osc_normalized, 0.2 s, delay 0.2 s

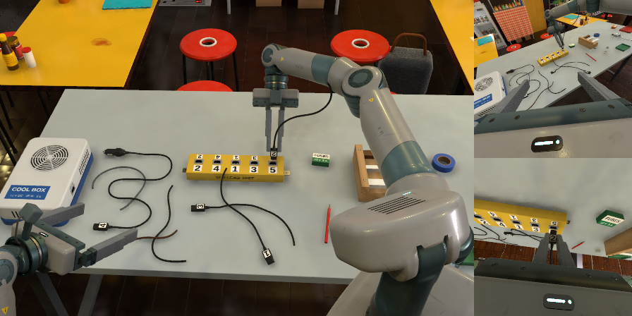R 595 -483 878, -40 57 -72, -82 -58 0, 19. L 608 76 1074, 12 -87 -48, -99 -15 2, 128. Camera -11 384 1836, 47 -55 -69, -77 -63 -3

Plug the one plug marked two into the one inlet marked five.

[-0.001, 0.002, 0.003, 0.000, 0.000, 0.000, 0.99, 0.000, 0.000, 0.000, 0.000, 0.000, 0.000, -1.00]
